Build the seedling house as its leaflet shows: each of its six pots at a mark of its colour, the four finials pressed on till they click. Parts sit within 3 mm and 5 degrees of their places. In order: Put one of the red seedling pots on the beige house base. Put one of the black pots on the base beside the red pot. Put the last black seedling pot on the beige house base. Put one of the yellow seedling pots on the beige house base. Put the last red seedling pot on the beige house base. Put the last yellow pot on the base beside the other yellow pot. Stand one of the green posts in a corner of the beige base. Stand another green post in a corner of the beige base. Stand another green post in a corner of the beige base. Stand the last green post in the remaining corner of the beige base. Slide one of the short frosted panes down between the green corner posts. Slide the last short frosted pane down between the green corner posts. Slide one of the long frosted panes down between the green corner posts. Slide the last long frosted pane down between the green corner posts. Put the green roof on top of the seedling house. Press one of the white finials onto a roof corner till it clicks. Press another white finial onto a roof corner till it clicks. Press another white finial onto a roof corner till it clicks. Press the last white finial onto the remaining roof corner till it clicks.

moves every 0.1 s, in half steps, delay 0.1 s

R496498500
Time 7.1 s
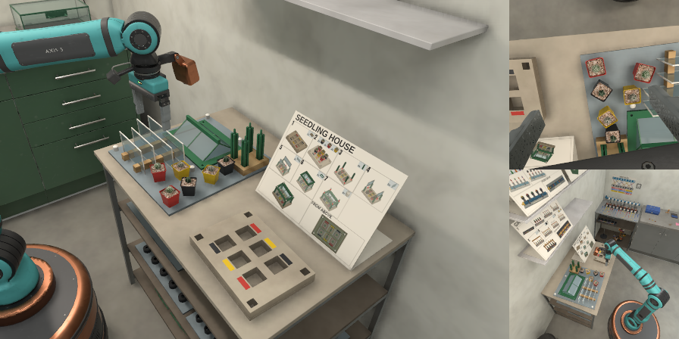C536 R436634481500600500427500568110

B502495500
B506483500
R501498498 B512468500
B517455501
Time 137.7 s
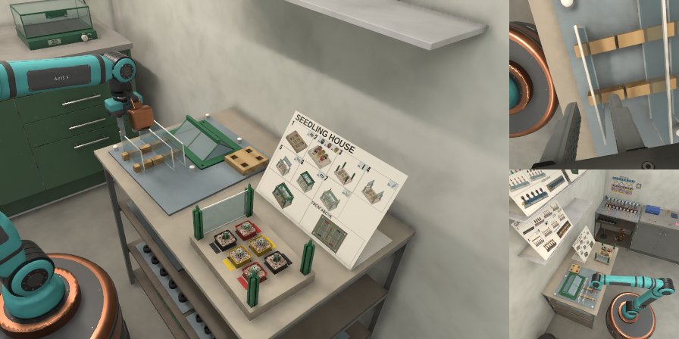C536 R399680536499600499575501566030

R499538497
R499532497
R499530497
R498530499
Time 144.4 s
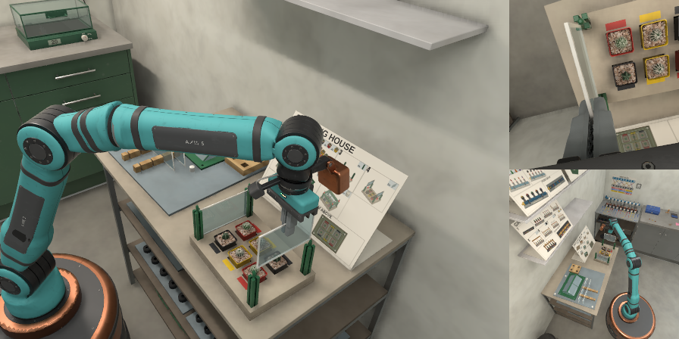C536 R525656404500600500440500580002

R497500501501500498500
R497504501
R497506501
R496510500
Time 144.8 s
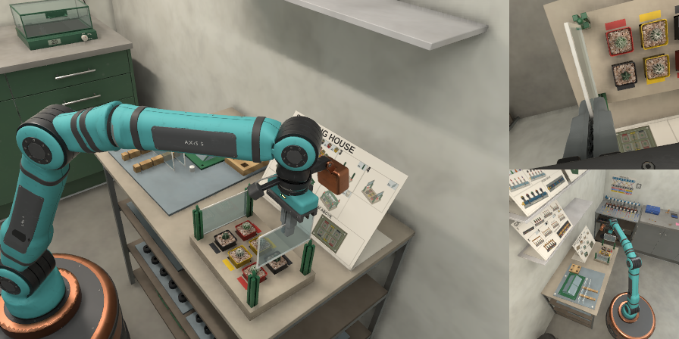C536 R525657404500600500440500580002

R496510500
R496512500
R498512499
R498512499
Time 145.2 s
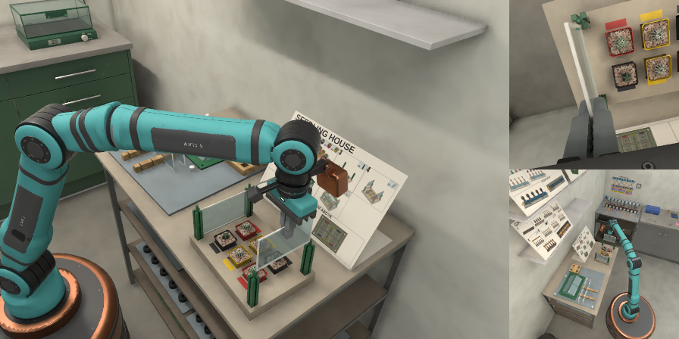C536 R524659404501600500440500580002

R498512499
R496512500
R496512500
R497512501
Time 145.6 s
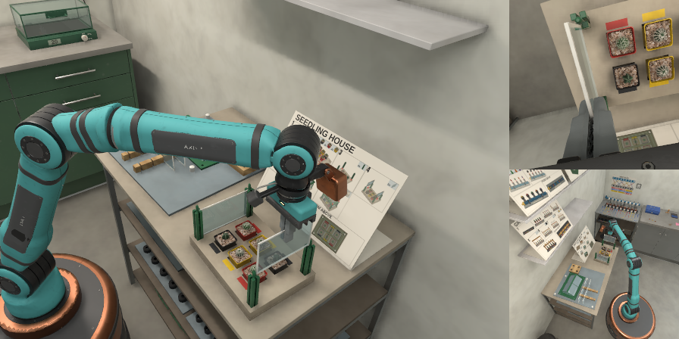C536 R524662404501600500440500580002

R498512499
R498510499
hold
hold
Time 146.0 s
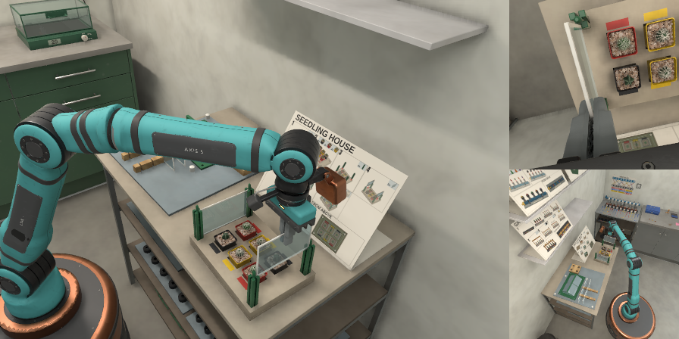C536 R525664404500600500440500580002

hold
R497508501
R497522501
R497544501
R496562499
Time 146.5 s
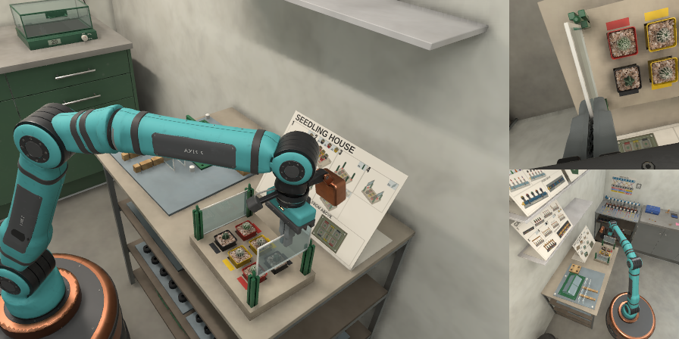C536 R525666404501600500440500580002

R496576499
R496582499
R497574501
R497562501
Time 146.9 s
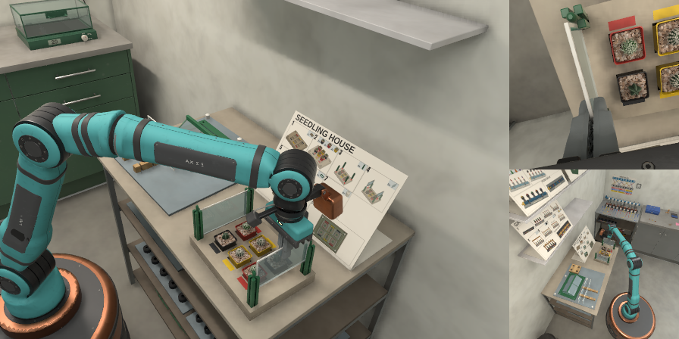C536 R524677404500600500440500580002

R497544501
R496530499
R498516499
hold
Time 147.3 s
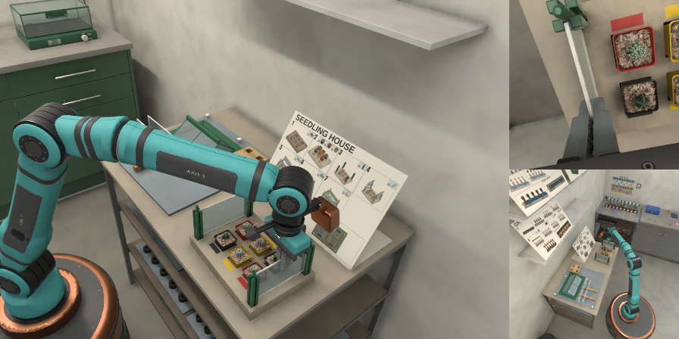C536 R524687404500600500440500580002

hold
hold
R496496500500500500528
hold
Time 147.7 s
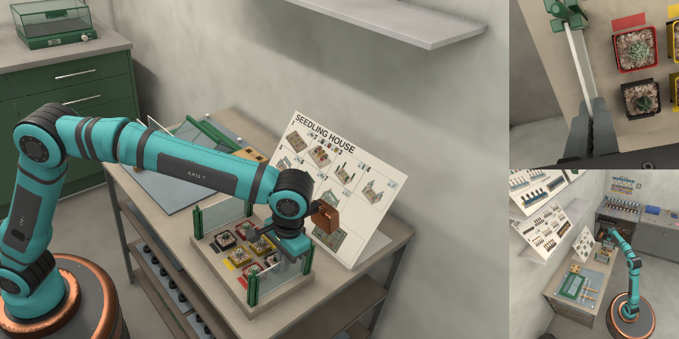C536 R525688404500600500440500580002

hold
R498498499
R498498499
hold
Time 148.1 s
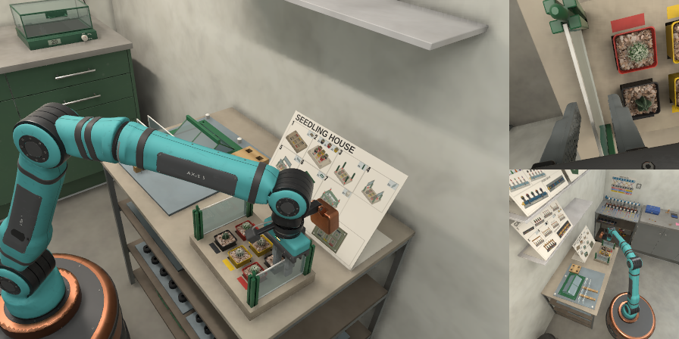C536 R524688404500600500440500580030

hold
hold
R498476499
R497454503
R489424513501502498500
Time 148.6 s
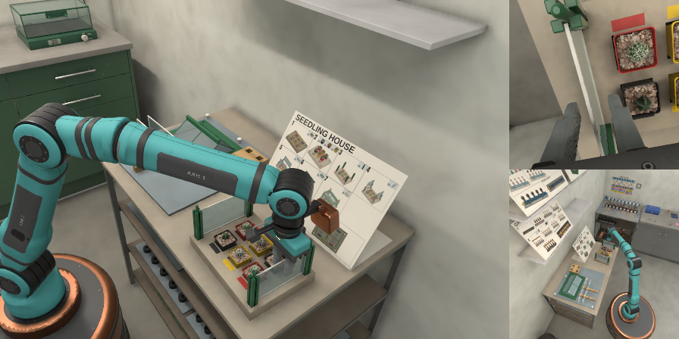C536 R524687404500600500440500580030

R478408528501504498500
R458418559500512500500
R440440588500518500500
R425464611500526500500
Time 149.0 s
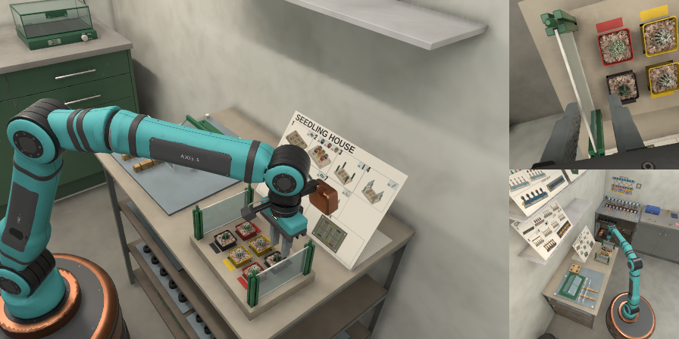C536 R521674410501600500443500582030

R418480619500532500500
R417488620502534501500
R417492622502536501500
R417494622502536501500
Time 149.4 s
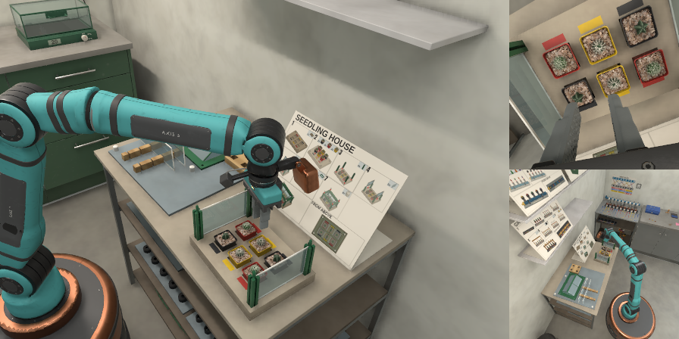C536 R509671429500600500458500591030

R417494622500536500500
R417494622500536500500
R417494620500536500500
R417494622502538501500
